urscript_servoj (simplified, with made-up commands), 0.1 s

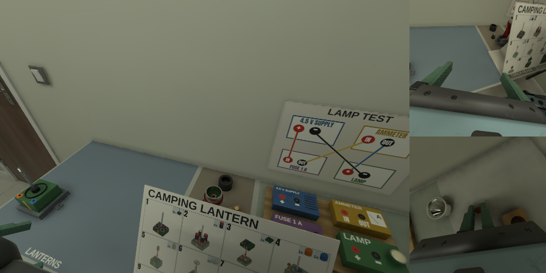R joints 61 54 -56 46 -109 34 5, 595 -629 24, 59 -16 -79, -26 -97 1, 14. L joints -36 15 67 136 -79 73 -55, 201 447 199, 76 -37 -53, -45 -89 -4, 110. Torso joints 489. Base. Camera 134 27 629, 77 25 -58, 31 -95 0
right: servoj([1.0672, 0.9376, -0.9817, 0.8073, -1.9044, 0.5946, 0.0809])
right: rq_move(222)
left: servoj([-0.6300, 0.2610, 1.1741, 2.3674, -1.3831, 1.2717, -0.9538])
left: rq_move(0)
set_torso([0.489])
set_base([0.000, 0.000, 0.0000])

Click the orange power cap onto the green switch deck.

right: servoj([1.0719, 0.9651, -0.9868, 0.8622, -1.9310, 0.6161, 0.1300])
right: rq_move(237)
left: servoj([-0.6302, 0.2602, 1.1749, 2.3671, -1.3821, 1.2722, -0.9550])
set_base([0.000, 0.000, 0.0002])
